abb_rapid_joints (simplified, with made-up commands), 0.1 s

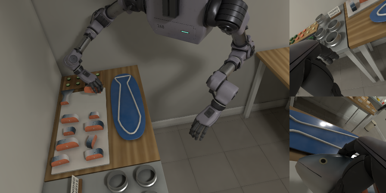R joints -23 60 93 94 -81 -114, 223 -492 100, -1 -1 -100, -29 96 -1, 89, tips 15 -5 125, 25 95 126, 5 104 125, -15 95 122, -37 92 108. L joints -45 5 139 19 -60 -26, 219 235 149, 0 0 -100, -90 44 0, 96, tips 15 12 123, 26 -105 124, 5 -106 125, -16 -106 122, -40 -102 103. Torso joints 710. Base. Camera 912 466 1027, -57 -46 -68, -57 82 -8
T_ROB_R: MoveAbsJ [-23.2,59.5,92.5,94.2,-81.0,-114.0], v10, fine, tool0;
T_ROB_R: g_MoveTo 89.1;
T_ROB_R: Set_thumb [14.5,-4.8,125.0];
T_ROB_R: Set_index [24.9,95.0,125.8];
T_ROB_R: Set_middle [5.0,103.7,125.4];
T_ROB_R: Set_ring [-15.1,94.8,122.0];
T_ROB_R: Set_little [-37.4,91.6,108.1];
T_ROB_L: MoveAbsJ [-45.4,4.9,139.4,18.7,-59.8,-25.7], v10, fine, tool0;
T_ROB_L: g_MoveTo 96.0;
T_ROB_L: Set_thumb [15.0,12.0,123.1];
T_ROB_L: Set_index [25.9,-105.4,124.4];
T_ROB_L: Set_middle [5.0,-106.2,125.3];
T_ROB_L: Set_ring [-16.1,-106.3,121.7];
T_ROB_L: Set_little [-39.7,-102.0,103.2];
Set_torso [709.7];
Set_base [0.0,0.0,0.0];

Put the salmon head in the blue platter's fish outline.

T_ROB_R: MoveAbsJ [-30.0,64.5,95.5,102.9,-64.4,-102.1], v400, fine, tool0;
T_ROB_R: g_MoveTo 74.3;
T_ROB_R: Set_thumb [16.5,15.2,128.0];
T_ROB_R: Set_index [24.3,80.8,126.7];
T_ROB_R: Set_middle [5.0,94.1,126.1];
T_ROB_R: Set_ring [-15.5,92.9,122.2];
T_ROB_R: Set_little [-37.7,94.7,106.6];
T_ROB_L: MoveAbsJ [-45.4,4.7,139.4,18.6,-59.9,-25.9], v10, fine, tool0;
Set_base [0.1,0.1,0.0];
